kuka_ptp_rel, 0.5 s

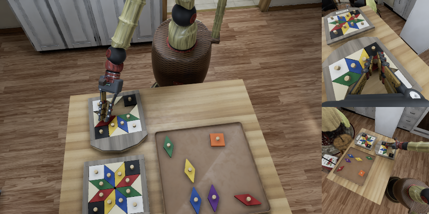R joints 34 2 37 102 107 16 56, 621 -306 58, 70 -15 -70, -21 -98 1, 13. Torso joints 68. Base. Camera 1160 16 1025, -54 -7 -84, -11 99 -1

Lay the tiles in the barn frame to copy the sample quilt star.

PTP_REL {A1 -0.15, A2 0.43, A3 -0.08, A4 -0.21, A5 -0.01, A6 -0.23, A7 0.18}
GRIP(24.7)
